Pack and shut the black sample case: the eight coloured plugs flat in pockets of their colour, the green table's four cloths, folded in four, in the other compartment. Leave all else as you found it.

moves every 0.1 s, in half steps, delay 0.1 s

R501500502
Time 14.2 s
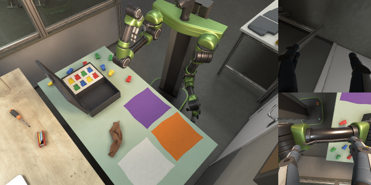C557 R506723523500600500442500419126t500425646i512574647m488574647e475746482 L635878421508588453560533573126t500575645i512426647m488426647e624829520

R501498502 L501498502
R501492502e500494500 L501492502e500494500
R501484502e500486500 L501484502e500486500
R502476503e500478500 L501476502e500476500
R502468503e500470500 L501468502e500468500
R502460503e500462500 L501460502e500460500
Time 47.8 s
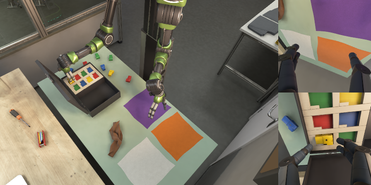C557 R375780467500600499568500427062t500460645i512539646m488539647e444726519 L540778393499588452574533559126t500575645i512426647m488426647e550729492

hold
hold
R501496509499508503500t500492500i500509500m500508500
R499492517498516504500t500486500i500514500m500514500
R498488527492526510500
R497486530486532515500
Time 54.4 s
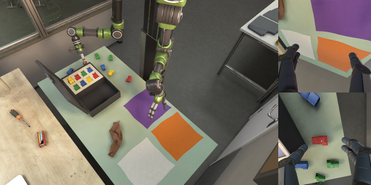C557 R388792526500600500451500587089t500446645i512552646m488553647e465733546 L540778393499588452574533559126t500575645i512426647m488426647e550729492

hold
hold
hold
hold
R503504501
R503512501
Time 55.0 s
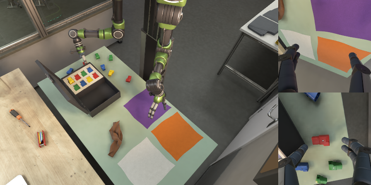C557 R390796526501600500452500588089t500446645i512552646m488553647e466733546 L540778393499588452574533559126t500575645i512426647m488426647e550729492

R503522501
R503528501
R503532501499502503500
R503534501
R503530501
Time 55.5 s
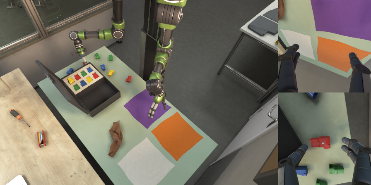C557 R390801526500600500453500588089t500446645i512552646m488553647e467733546 L540778393499588452574533559126t500575645i512426647m488426647e550729492

R503524501
hold
hold
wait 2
Rt500506500i500495500m500495500
hold
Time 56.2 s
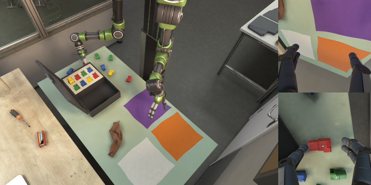C557 R390805526500600500453500588089t500446645i512552646m488553647e467733546 L540778393499588452574533559126t500575645i512426647m488426647e550729492

Rt500506500i500495500m500495500
Rt500506500i500495500m500495500
Rt500506500i500495500m500495500
Rt500505500i500495500m500495500
Rt500505500i500495500m500495500
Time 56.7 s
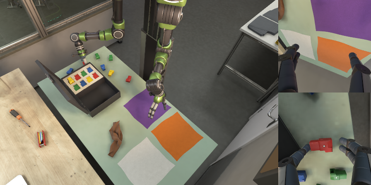C557 R390805526500600500453500588073t500455645i512545646m488545646e467733546 L540778393499588452574533559126t500575645i512426647m488426647e550729492

Rt500505500i500495500m500495500
Rt500505500i500495500m500495500
Rt500505500i500495500m500495500
Rt500505500i500495500m500495500
Rt500505500i500495500m500495500
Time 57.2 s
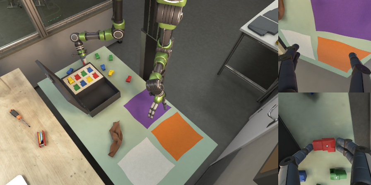C557 R390805526500600500453500588059t500462645i512538646m488538647e467733546 L540778393499588452574533559126t500575645i512426647m488426647e550729492

Rt500505500i500495500m500495500
Rt500502500i500499500m500499500
Rt500506499i500496499m500496499
Rt500510498i500493499m500493499
Rt500511498i500491499m500491499
Rt500512498i500491499m500491499
hold
Rt500511498
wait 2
R499482503
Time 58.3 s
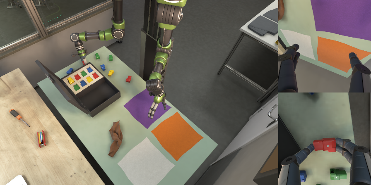C557 R390805526500600500453500588052t500466645i512535646m488535647e467733546 L540778393499588452574533559126t500575645i512426647m488426647e550729492

R497464502
R492442502499494503500
R488428500500488507500
R487432498497480518500
R488444496494474529500
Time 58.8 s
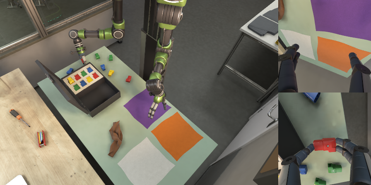C557 R388796526497600499450499586052t500466645i512535646m488535647e467733546 L540778393499588452574533559126t500575645i512426647m488426647e550729492

R489460493494472536500
R489468493493474539500
R488472491493474542500
R489474490495474543500
R488474488499470540500
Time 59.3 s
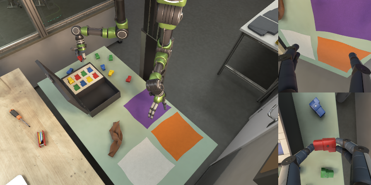C557 R385788524473596492436488576052t500466645i512535646m488535647e474733546 L540778393499588452574533559126t500575645i512426647m488426647e550729492

R485474486502468538500
R482474483506464534500
R481476484509462530500
R484478482512460528500
R484480482514460527500
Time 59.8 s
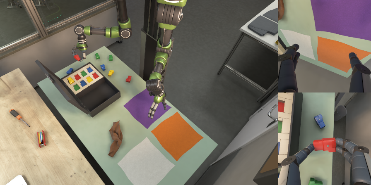C557 R381783521452587486425469559052t500466645i512535646m488535647e480733547 L540778393499588452574533559126t500575645i512426647m488426647e550729492

R488482479516460526500
R489484478517460525500
R491484477519460524500
R492484475520460521500
R493486474521460520500
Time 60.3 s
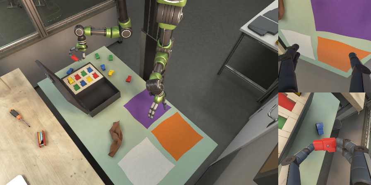C557 R378779516442579480420448528052t500466645i512535646m488535647e480733549 L540778393499588452574533559126t500575645i512426647m488426647e550729492

R494486471522458517500
R496486470524458513500
R497486469525458511500
R497488469525458511500
R497488469525458511500
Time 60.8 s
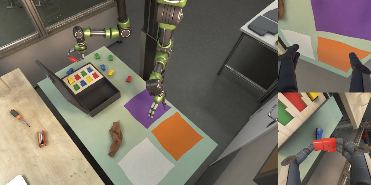C557 R377776510441577476421439498052t500466645i512535646m488535647e478733549 L540778393499588452574533559126t500575645i512426647m488426647e550729492

R500488469526458512500
R501490471525460511500
R502492480517472509500
hold
R502498496
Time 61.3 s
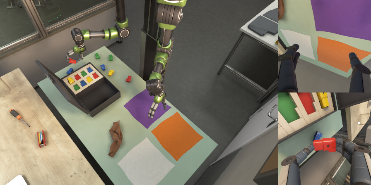C557 R376775505442577473430436468052t500466645i512535646m488535647e474733549 L540778393499588452574533559126t500575645i512426647m488426647e550729492

R502498499
hold
R501498502500500500500
R502498496504492502500
R502496487513480506500
R503494477520468509500
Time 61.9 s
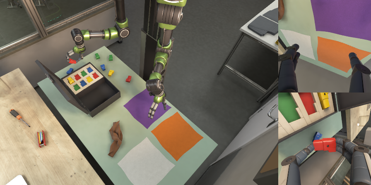C557 R376774504442577472432436465052t500466645i512535646m488535647e474733549 L540778393499588452574533559126t500575645i512426647m488426647e550729492

R502492473523462512500
R504494472524460513500
R506494471524458513500
R505496474526458512500
R506496475526458512500
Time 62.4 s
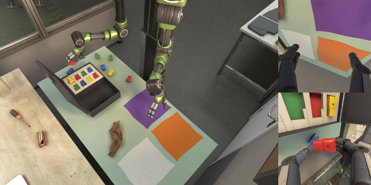C557 R377773498443577470450439439052t500466645i512535646m488535647e472733549 L540778393499588452574533559126t500575645i512426647m488426647e550729492

R504498476527460510500
R507498477527460507500
R507498477528460504500
R507498477529460501500
R509500476529460499500
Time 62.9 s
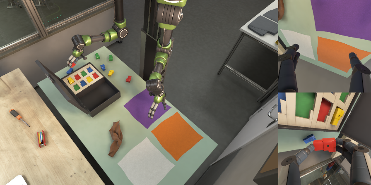C557 R378773493449580469476453415052t500466645i512535646m488535647e469733547 L540778393499588452574533559126t500575645i512426647m488426647e550729492

R509500476528458497500
R511500475529458494500
R512500477529458494500
R511500475528460492500
R512502477528460492500
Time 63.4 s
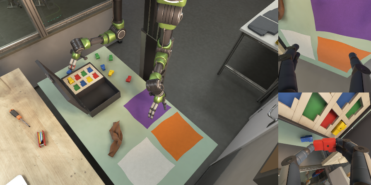C557 R380774488459587473499470405052t500466645i512535646m488535647e466733544 L540778393499588452574533559126t500575645i512426647m488426647e550729492

R512502477525458492500
R512502477524458490500
R512504477524458490500
R512504477524458490500
R513504478525458487500
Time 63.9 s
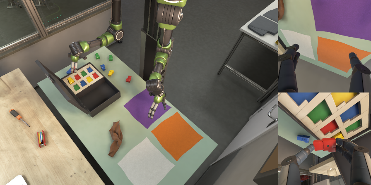C557 R382775483472594479526487404052t500466645i512535646m488535647e461733539 L540778393499588452574533559126t500575645i512426647m488426647e550729492

R511504479524460486500
R509504480524462481500
R509506483524462478500
R507508484525462476500
R506512487523462477500
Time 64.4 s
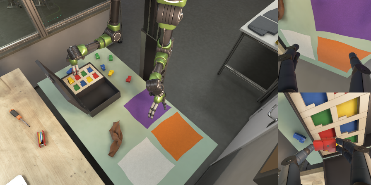C557 R384776479489599491551498414052t500466645i512535646m488535647e457732534 L540778393498588452574533559126t500575645i512426647m488426647e550729492

R504518488519466481500
R505524490512472488500
R506524494506480494500
hold
R504506500
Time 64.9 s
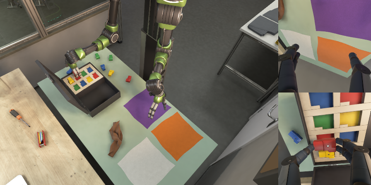C557 R385781477500600500568500426052t500466645i512535646m488535647e453731529 L540778393499588452574533559126t500575645i512426647m488426647e550729492

hold
hold
hold
R500514500
R500526500498502501500
R500532500
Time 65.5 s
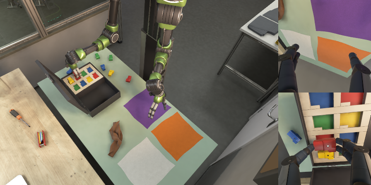C557 R385781477500600500568500427052t500466645i512535646m488535647e453731529 L540778393499588452574533559126t500575645i512426647m488426647e550729492

R500528500
R501522502
R503516501
R503510501
hold
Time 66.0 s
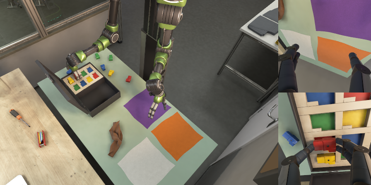C557 R385787476500600500568500426052t500466645i512535646m488535647e453731529 L540778393499588452574533559126t500575645i512426647m488426647e550729492

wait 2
Rt500508499i500493499m500493499
Rt500503500i500498500m500498500
Rt500499500i500501500m500501500
Rt500498500i500502500m500502500
Rt500497500i500503500m500503500
Rt500497500i500504500m500504500
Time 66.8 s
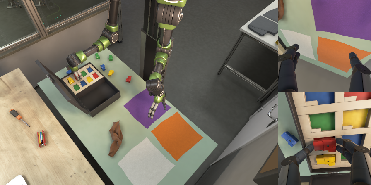C557 R385788476500600500568500426056t500464645i512537647m488537647e454731529 L540778393499588452574533559126t500575645i512426647m488426647e550729492

Ri500503500m500503500
Rt500497500i500501500m500501500
R501498502
R501492502
R501486502
R501476502
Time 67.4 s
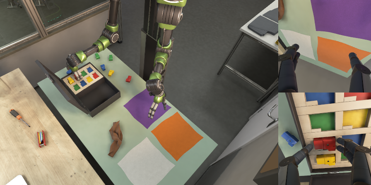C557 R385788476500600500568500426063t500460645i512540647m488540647e454731529 L540778393499588452574533559126t500575645i512426647m488426647e550729492

R501470502
R501464502
R501466502
R501474502
hold
